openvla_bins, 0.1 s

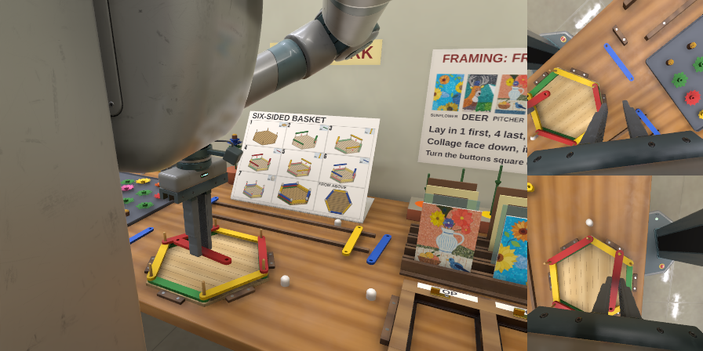R -123 138 682, 1 94 33, -57 28 -77, 17. L -230 40 872, 1 95 32, -54 -27 80, 36. Base. Camera 440, -1 -95 -32

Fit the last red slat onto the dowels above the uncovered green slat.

121 133 126 128 125 126 0 128 128 128 128 128 128 71 128 128 128
